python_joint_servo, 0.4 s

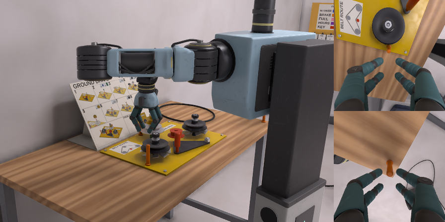R joints 70 72 -95 47 102 -68 23, 420 -639 79, 0 0 -100, 65 -76 0, 28, tips 19 -22 131, 19 22 131, -19 22 131, -19 -21 131. L joints 91 58 -103 126 -97 80 -82, 374 184 166, 0 0 -100, -88 -48 0, 24, tips 18 20 131, 19 -20 131, -19 -20 131, -19 20 131. Torso joints 780. Base. Camera -589 897 608, 73 -61 -30, -64 -77 2
right.servo_j([1.225, 1.250, -1.657, 0.823, 1.784, -1.194, 0.398])
right.gripper.move(0.028)
right.move_thumb(0.019, -0.022, 0.131)
right.move_index(0.019, 0.022, 0.131)
right.move_middle(-0.019, 0.022, 0.131)
right.move_ring(-0.019, -0.021, 0.131)
left.servo_j([1.581, 1.016, -1.793, 2.207, -1.692, 1.395, -1.436])
left.gripper.move(0.024)
left.move_thumb(0.018, 0.020, 0.131)
left.move_index(0.019, -0.020, 0.131)
left.move_middle(-0.019, -0.020, 0.131)
left.move_ring(-0.019, 0.020, 0.131)
torso.move(0.780)
base.move(0.000, 0.000, 0.000)

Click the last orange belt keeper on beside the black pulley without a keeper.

right.servo_j([1.224, 1.250, -1.657, 0.823, 1.784, -1.192, 0.398])
right.gripper.move(0.017)
right.move_thumb(0.019, -0.016, 0.129)
right.move_index(0.019, 0.014, 0.129)
right.move_middle(-0.019, 0.014, 0.129)
right.move_ring(-0.019, -0.014, 0.129)
left.gripper.move(0.025)
